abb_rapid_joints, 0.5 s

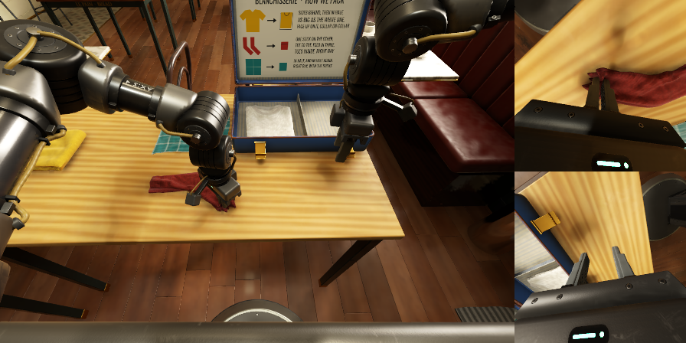R joints 122 26 -119 112 -66 22 93, 490 -199 173, 0 1 -100, -99 16 0, 43. L joints 98 12 -113 113 -67 -1 144, 438 94 16, 0 0 -100, 71 71 0, 6. Torso joints 648. Base. Head 0 52. Camera 124 0 556, 62 0 -79, 0 -100 0
T_ROB_R: MoveAbsJ [122.3,25.7,-119.1,112.0,-66.1,21.9,92.8], vmax, fine, tool0;
T_ROB_R: g_MoveTo 42.7;
T_ROB_L: MoveAbsJ [97.8,11.9,-113.1,112.7,-67.3,-1.2,144.1], vmax, fine, tool0;
T_ROB_L: g_MoveTo 5.8;
Set_torso [647.5];
Set_base [0.0,0.0,0.0];
Set_head [0.1,52.1];

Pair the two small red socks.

T_ROB_R: MoveAbsJ [122.3,25.7,-119.1,111.9,-66.1,21.9,92.8], vmax, fine, tool0;
T_ROB_L: MoveAbsJ [99.7,13.3,-111.9,112.9,-68.3,1.6,143.9], vmax, fine, tool0;
T_ROB_L: g_MoveTo 4.7;
